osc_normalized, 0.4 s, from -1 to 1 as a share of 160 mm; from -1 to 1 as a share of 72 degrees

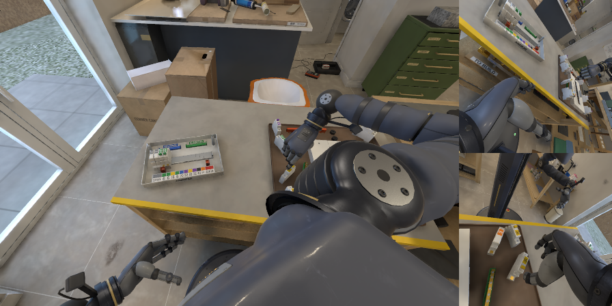R 200 -463 127, 0 0 -100, -1 100 0, 38, tips 15 10 124, 15 83 125, 6 43 74, -10 40 66, -21 39 60. L 236 9 116, -60 -78 -18, -76 49 42, 96, tips 15 12 123, 21 -106 124, 4 -106 125, -13 -107 122, -28 -104 102. Base. Head -43 53. Camera 104 -51 636, 44 -41 -80, -68 -73 0

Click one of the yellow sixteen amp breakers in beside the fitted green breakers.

[-0.008, -0.009, -0.038, 0.000, 0.000, -0.004, 0.20, 0.000, 0.000, 0.000, 0.000, 0.000, 0.000, 0.000, 0.000, 0.000, 0.000, 0.000, 0.000, 0.000, 0.000, 0.000, 0.000, 0.000, 0.000, 0.000, 0.000, 0.000, -1.00, 0.000, 0.000, 0.000, 0.000, 0.000, 0.000, 0.000, 0.000, 0.000, 0.000, 0.000, 0.000, 0.000, 0.000, 0.000, 0.000, 0.000, 0.000, 0.000, 0.000]
